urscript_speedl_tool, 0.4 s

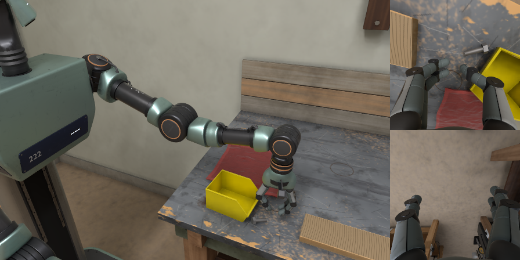R -131 764 307, 0 100 0, 45 0 89, 126, tips 0 -75 146, 12 74 147, -12 74 147. L 208 659 666, -2 100 1, -98 -3 22, 19, tips 0 17 143, 12 -18 145, -12 -18 145. Camera 1478, -2 50 87, 100 4 0

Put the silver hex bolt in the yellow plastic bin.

speedl(in_tool([0.000, 0.000, 0.000, 0.00, 0.00, 0.00]), a=5) # right
rq_move(0) # right
set_thumb([0.000, 0.000, 0.000]) # right
set_index([0.000, 0.000, 0.000]) # right
set_middle([0.000, 0.000, 0.000]) # right
speedl(in_tool([-0.001, -0.001, 0.053, 0.00, 0.00, 0.00]), a=5) # left
rq_move(201) # left
set_thumb([0.000, 0.028, 0.010]) # left
set_index([0.000, -0.021, 0.009]) # left
set_middle([0.000, -0.021, 0.009]) # left
